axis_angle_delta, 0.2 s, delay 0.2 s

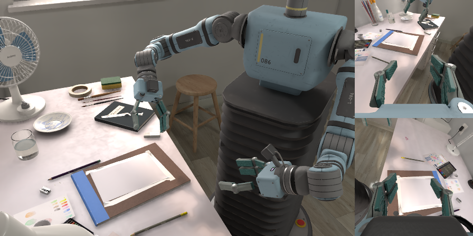R 424 -261 912, 60 53 -59, 78 -53 32, 80. L 453 37 886, -9 -88 -47, -99 10 0, 80. Camera 1026 258 1459, -69 -48 -55, -57 82 -1

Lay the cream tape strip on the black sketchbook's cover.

right position: 0.3 -0.3 0.5; rotation: 0.21 -0.94 -0.25 1.7
left position: 0.0 0.0 0.0
